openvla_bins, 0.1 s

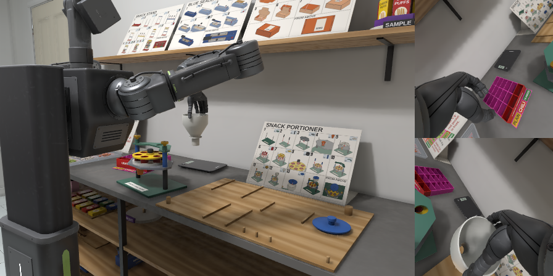R -51 -89 1218, 0 99 16, 28 -16 95, 81, tips 13 -18 100, 17 94 101, 3 93 103, -11 90 102, -24 87 86. L -447 -159 1477, -1 99 16, -81 8 -58, 32, tips 12 -17 105, 20 -62 106, 5 -61 105, -8 -34 55, -18 -33 50. Base. Camera 420, 1 -99 -16

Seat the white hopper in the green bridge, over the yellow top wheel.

111 123 136 128 123 127 255 128 128 128 128 128 128 128 128 128 128 128 128 128 128 128 128 128 128 128 128 128 102 128 128 128 128 128 128 128 128 128 128 128 128 128 128 128 128 128 128
